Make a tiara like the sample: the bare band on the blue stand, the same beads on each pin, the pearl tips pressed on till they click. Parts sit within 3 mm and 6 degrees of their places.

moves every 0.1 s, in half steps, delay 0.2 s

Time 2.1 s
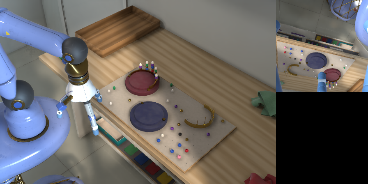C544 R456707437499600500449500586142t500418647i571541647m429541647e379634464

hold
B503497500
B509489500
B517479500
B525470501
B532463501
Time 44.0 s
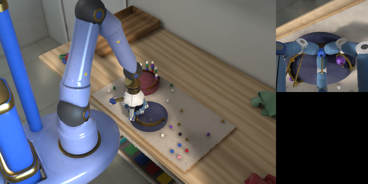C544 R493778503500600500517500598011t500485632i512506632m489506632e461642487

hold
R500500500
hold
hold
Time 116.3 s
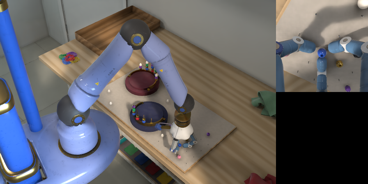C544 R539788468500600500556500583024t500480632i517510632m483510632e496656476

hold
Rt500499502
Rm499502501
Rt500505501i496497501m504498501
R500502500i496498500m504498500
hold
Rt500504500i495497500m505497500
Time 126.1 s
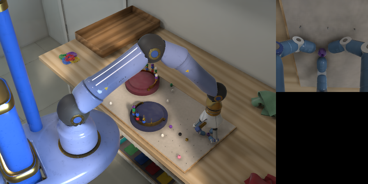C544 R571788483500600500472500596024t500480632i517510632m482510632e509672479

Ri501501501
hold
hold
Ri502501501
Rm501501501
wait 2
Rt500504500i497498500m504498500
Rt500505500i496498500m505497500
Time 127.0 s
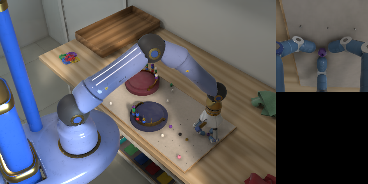C544 R571788483500600500472500596025t500479633i518510633m482510633e509672479

R497502501
Rt500504500i496497500m505497500
Rt500504500i496498500m505498500
Rt500504500i496498500m505498500
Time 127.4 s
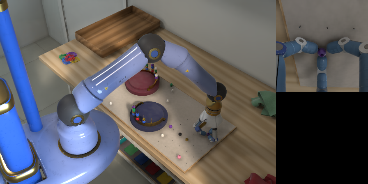C544 R570788483500600500472500596016t500484633i515509633m486508633e509672479

Rt500504500i496498500m505497500
Rt500500499i498499498m502499498
Rt500502497i495497496m505497496
Rt500504496i493496494m507496494
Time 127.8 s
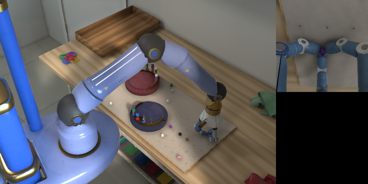C544 R570788483500600500472500596011t500487633i513507633m489506634e509671479

hold
hold
Ri494497497
hold
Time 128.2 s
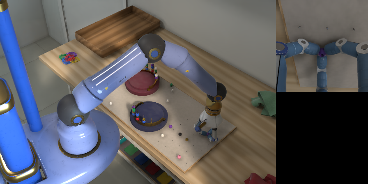C544 R570788483500600500472500596009t500487632i512507631m490506632e509672479

hold
hold
hold
hold
hold
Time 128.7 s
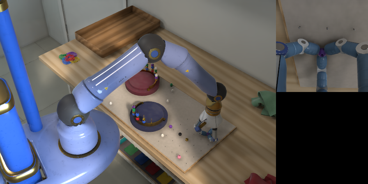C544 R570788483500600500472500596009t500487632i511507632m490506632e509672479

hold
R500496500
R500488500
R490478501
R467466507
R442458512500502500500
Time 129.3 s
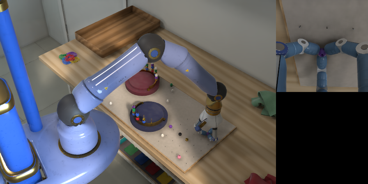C544 R570787483500600500472500596009t500487632i512507632m490506632e509671479

R421460515
R409468518
R406470519e434446509
R406470519501502503500
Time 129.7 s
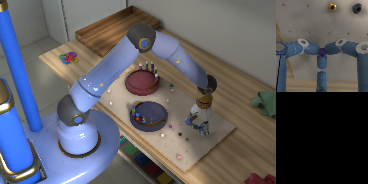C544 R559779485500600500473500596009t500487632i512507632m490506632e499660479

R406470519
R406470519i494496496
R406470519499502502500
R404470518
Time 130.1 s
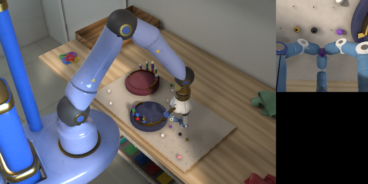C544 R538772489500600500474500597009t500487632i512507632m490506632e484648479

R404470518
R406470519
R407474520
R417478517501502503500
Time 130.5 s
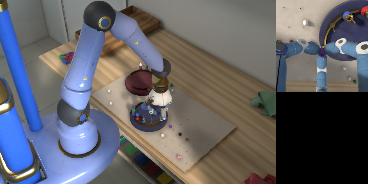C544 R517766493501600500475500597009t500487632i512506632m490506632e468639475

R435484512
R457490507
R481496504
hold
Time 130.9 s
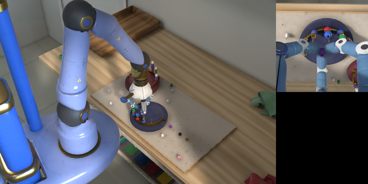C544 R500761496501600500475500597009t500487632i512506632m490506632e455635467

R502500501499500502500
hold
hold
R500508500
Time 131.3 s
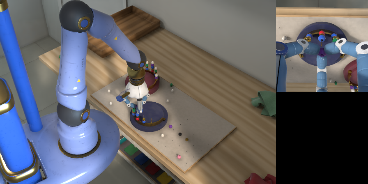C544 R496760496500600500476500597009t500487632i512506632m490506632e454635466

R502518501
R502520501
R500518500
R498524499
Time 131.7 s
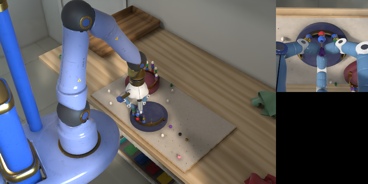C544 R497762497500600500476500597009t500487632i512506632m490506632e456635468

R498528499
R500518500
R500506500
hold
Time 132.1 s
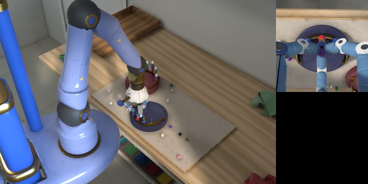C544 R496768497499600499475500597009t500487632i512506632m490506632e459637472

hold
hold
hold
hold
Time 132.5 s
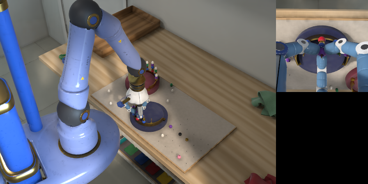C544 R496768497500600500475500597009t500487632i512506632m490506632e460637473

hold
hold
Rm505497497
hold
hold
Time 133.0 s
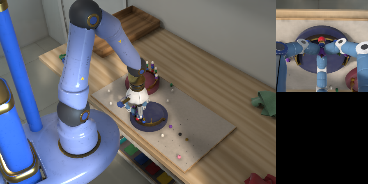C544 R496768497500600500475500597009t500487632i512506632m490506632e460637473

Ri495496496
Rt500502499i498498498m502499498
Rt500499500i500500501m500501500
Ri501501500m499501500
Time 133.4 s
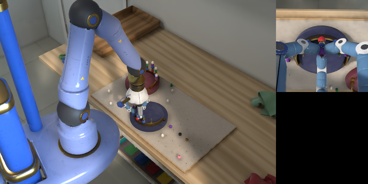C544 R496768497500600500475500597009t500487632i512506632m489505632e460637473

Rt500498500i501501500m499501500
Rt500498500i502501500m498501500
Rt500496500i504502500m497502500
Rt500495500i505503500m495503500
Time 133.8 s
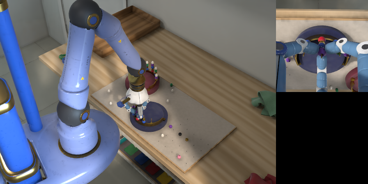C544 R496768497500600500475500597013t500485632i513507632m488507632e460637473

Ri503502500
hold
hold
R500490500m499501500
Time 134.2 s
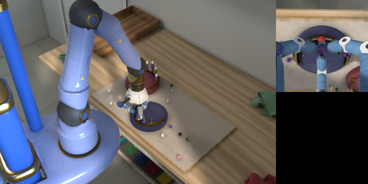C544 R496768497500600500475500597022t500480632i517509632m484509632e460637473

R500476500
R511474519500492500500
R529482546500478500500
R543498565500468500500i501501500
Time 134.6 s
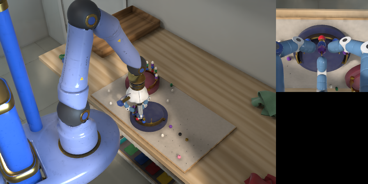C544 R496767497500600500476500597024t500480632i517510632m483510632e458636471

R549512574500464500500
R552518578500462500500e540532563
R552520578503462499500e538536559
R552520578503464499500e541536551
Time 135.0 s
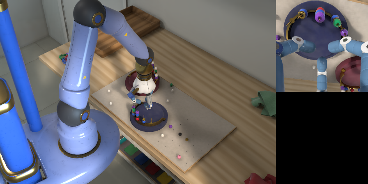C544 R503765507499600499458501591025t500480632i517510632m482510632e463639479

R550518576501464498500
R552520578501462498500
R552520578503462499500
R553520576503462499500
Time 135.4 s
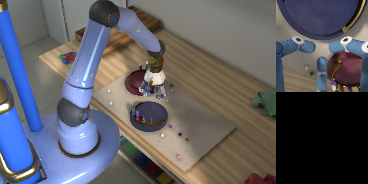C544 R516769527499600499432500573025t500480632i518510632m482510632e472648491

R552518578504462498500
R552518578504464498500
R551520575501464498500
R543518562501468498500
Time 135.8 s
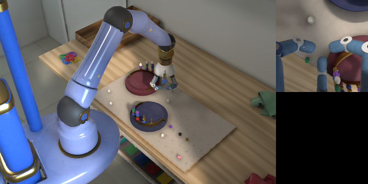C544 R527774544499600499413499550025t500480632i518510632m482510632e482659501

R531512547504476498500
R518506527504488498500
R508502510501496498500
hold
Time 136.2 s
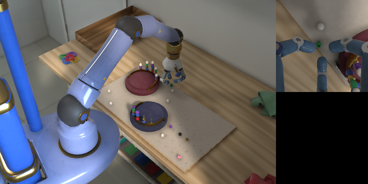C544 R536778558499600499404499528025t500480632i518511632m482510632e490672507

hold
R497514501
R496530502
R499534502
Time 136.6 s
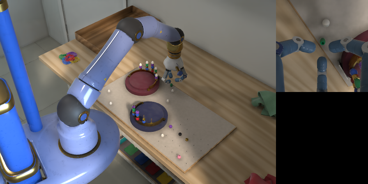C544 R537778559500600500404500526025t500480632i518511632m482510632e490673508

R498532499
R500530500
R500526500
R500514500
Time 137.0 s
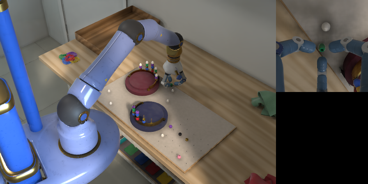C544 R537784560500600500404500527025t500480632i518511632m482510632e492677509

hold
Rt500500501
Ri500500501m500500501
hold
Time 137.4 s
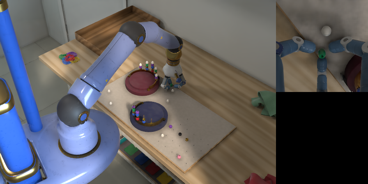C544 R537788560500600500404500527025t500480632i518510632m482510632e492679510

hold
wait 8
Ri499500501
Rt500505500i496497500m504498500
hold
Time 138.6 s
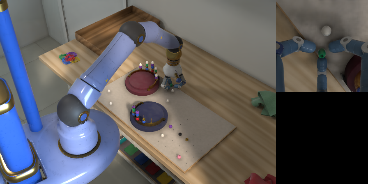C544 R537788560500600500404500527025t500480633i518510632m482510633e492679510

Ri495497500m505498500
Rt500504500i496498500m504497500
R500502500t500504500i496498500m504497500
Ri496498500m504497500
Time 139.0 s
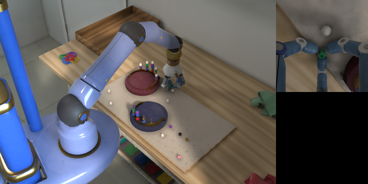C544 R537788560500600500404500527016t500484632i514508633m486508633e492679510

Rt500504500i496498500m504498500
Rt500500499i499500499m501500499
Rt500502498i497498497m504498497
Rt500503497i494497495m506496495
R500502500t500505497i493496495m507496495
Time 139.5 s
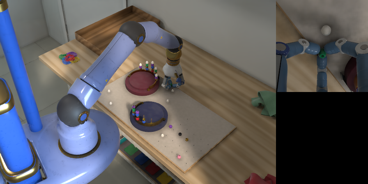C544 R537788560500600500404500527010t500488633i512507633m488507633e492678510

hold
R500494500i494497497
R500486500t500504498e492492502
R491474484500502500500
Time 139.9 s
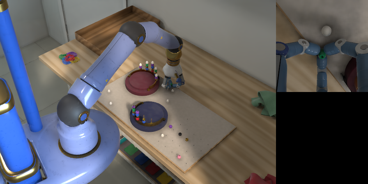C544 R537788560500600500404500527008t500488632i511506631m489506631e492679510

R479460462500508500500
R470458440500514500500
R463464422500516500500
R458468415499518502500
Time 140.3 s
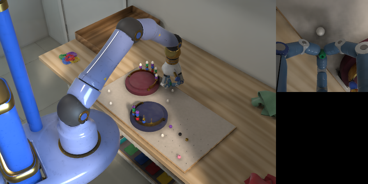C544 R535783556500600500404500529008t500488632i511506632m489506631e489672508

R455468412499520502500
R457470414499518502500
R457470414499518502500
R457470414497520501500
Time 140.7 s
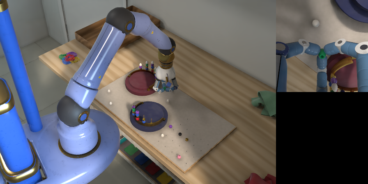C544 R526775538500600501409500542008t500488632i511506632m489506631e482656497

R457470414496520502500
R457470414498518503500
R457470414499518502500
R457472414499518502500
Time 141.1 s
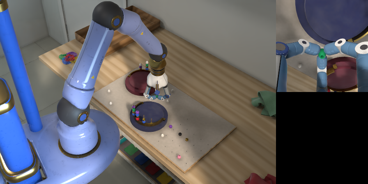C544 R516769519501600500416500555008t500488632i511506632m489506631e474645484

R457478414499518502500
R464490428497516501500
R473502446496512502500
R485506468498508503500
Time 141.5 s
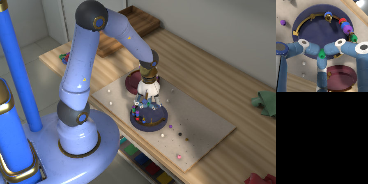C544 R507763500500600501425500566008t500488632i511506632m489506631e463637471

hold
hold
R500502500
R500510500
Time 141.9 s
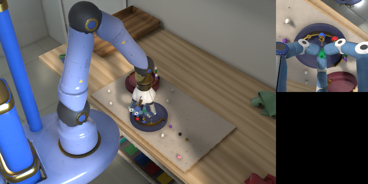C544 R503763492499600500429499570008t500488632i511506632m489506631e460636467

R500518500
R500520500
R500520500
R500528500i494496496m505497497
